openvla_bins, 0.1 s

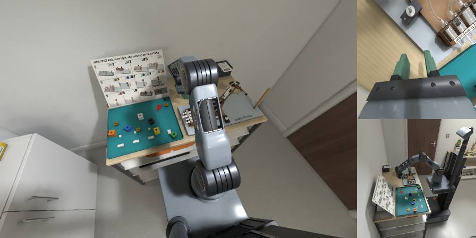R 55 -152 821, 38 63 68, -32 78 -54, 36. Base. Camera 682, 0 -57 -82

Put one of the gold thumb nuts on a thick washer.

107 133 131 128 117 114 96 128 128 128
